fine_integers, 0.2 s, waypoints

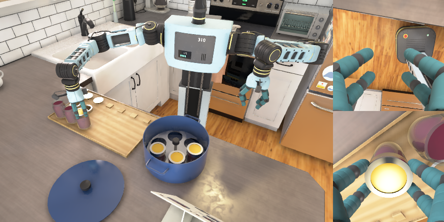R 486 -448 101, 0 0 -100, -71 -70 0, 47, tips 19 -31 130, 19 32 131, -19 32 131, -19 -31 131. L 328 300 220, 0 0 -100, -5 -100 0, 38, tips 18 27 131, 19 -27 131, -19 -27 131, -19 27 131. Base. Camera 1111 176 754, -74 -23 -64, -30 95 1
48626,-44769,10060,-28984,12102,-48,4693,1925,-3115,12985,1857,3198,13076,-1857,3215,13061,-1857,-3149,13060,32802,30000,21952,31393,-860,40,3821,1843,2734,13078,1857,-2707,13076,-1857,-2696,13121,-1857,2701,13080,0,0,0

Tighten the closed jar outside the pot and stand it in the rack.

48512,-44723,8963,-23661,20686,-45,3204,1861,-304,12059,1857,-1093,11183,-1857,-1055,11178,-1857,973,11278,32922,29908,21971,31409,-859,22,3783,1843,2717,13074,1857,-2763,13072,-1857,-2724,13127,-1857,2733,13066,1,17,4
